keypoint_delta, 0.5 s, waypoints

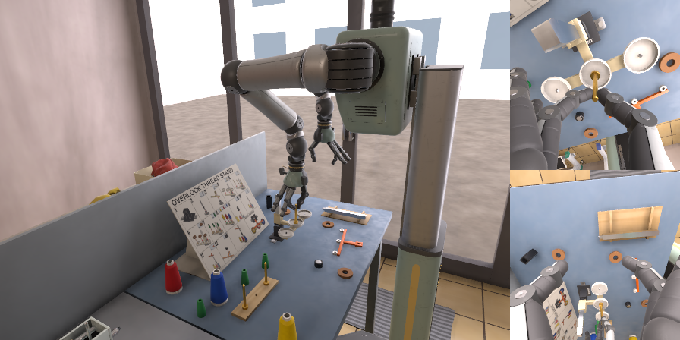R 283 454 1401, 0 100 0, 85 0 -52, 69, tips 0 -44 145, 23 103 129, 0 43 147, -23 100 132. L 129 548 1145, -2 100 1, 86 1 51, 2, tips 0 11 144, 23 -87 141, 0 -9 146, -23 -79 145. Base. Camera 701, -2 33 94, 100 5 0

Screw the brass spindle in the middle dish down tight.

R500500500504500498496500503t500500500i500499500r500503497 L500500501498500490501499507t500488495i500500500m500519491r500500499 B500500500
